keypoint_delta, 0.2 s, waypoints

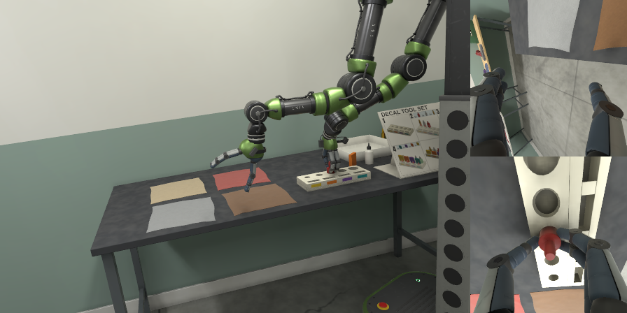R 361 478 1472, 0 100 0, 22 0 -98, 25, tips 0 -21 145, 12 20 146, -12 21 146. L -58 360 1154, -71 70 -6, 70 71 7, 126, tips 0 75 145, 12 -74 147, -12 -74 147. Base. Camera 1331, -3 25 97, 99 12 0

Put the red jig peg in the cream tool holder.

R500501500505500485498500514t500506498i500495499m500495499 L499500500
